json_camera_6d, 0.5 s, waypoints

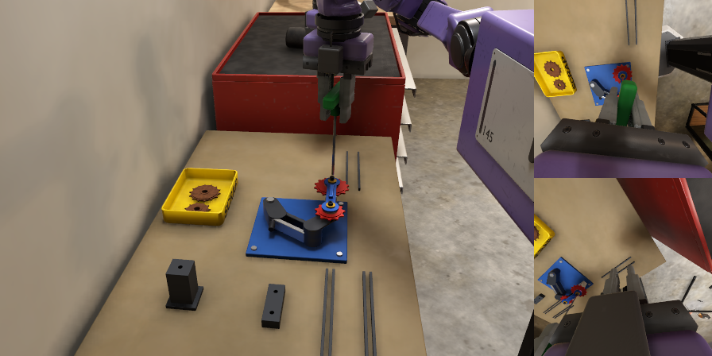R 121 -214 976, 3 86 51, 58 -43 69, 17. L 110 -106 777, 4 86 51, 91 19 -37, 21. Base. Camera 506, -3 -86 -51
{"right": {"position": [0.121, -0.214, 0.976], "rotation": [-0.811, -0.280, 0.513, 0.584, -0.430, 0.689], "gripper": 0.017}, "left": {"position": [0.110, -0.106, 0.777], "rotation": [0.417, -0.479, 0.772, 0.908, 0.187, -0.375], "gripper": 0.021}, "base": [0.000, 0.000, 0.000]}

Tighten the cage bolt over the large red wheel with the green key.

{"right": {"position": [0.121, -0.214, 0.976], "rotation": [-0.811, -0.280, 0.513, 0.584, -0.430, 0.689], "gripper": 0.017}, "left": {"position": [0.109, -0.102, 0.780], "rotation": [0.413, -0.480, 0.774, 0.910, 0.186, -0.370], "gripper": 0.000}, "base": [0.000, 0.000, 0.000]}
